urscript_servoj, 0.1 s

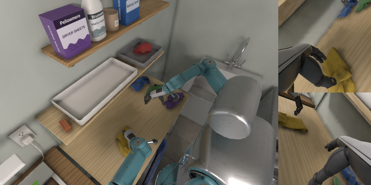R joints 96 51 -83 129 -116 70 -128, 455 -129 1003, 0 0 -100, 87 49 0, 96, tips 15 -12 123, 21 106 124, 4 106 125. L joints 104 55 -109 138 38 -63 80, 442 149 944, 10 -4 -99, -94 32 -11, 62, tips 15 -8 124, 21 -86 125, 4 -85 125. Torso joints 281. Base. Camera 205 432 1787, 37 -55 -75, -81 -58 3
servoj([1.6790, 0.8965, -1.4570, 2.2485, -2.0322, 1.2279, -2.2345]) # right
rq_move(0) # right
set_thumb([0.015, -0.012, 0.123]) # right
set_index([0.021, 0.106, 0.124]) # right
set_middle([0.004, 0.106, 0.125]) # right
servoj([1.8188, 0.9537, -1.9087, 2.4021, 0.6576, -1.1044, 1.3914]) # left
rq_move(89) # left
set_thumb([0.015, -0.008, 0.124]) # left
set_index([0.021, -0.086, 0.125]) # left
set_middle([0.004, -0.085, 0.125]) # left
set_torso([0.281])
set_base([0.000, 0.000, 0.0000])

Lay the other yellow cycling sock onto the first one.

servoj([1.6755, 0.8971, -1.4590, 2.2477, -2.0355, 1.2248, -2.2348]) # right
set_index([0.021, 0.105, 0.124]) # right
servoj([1.8451, 0.8811, -1.9017, 2.3013, 0.7405, -1.0919, 1.3795]) # left
set_thumb([0.016, -0.008, 0.124]) # left
set_middle([0.004, -0.086, 0.125]) # left
set_torso([0.283])
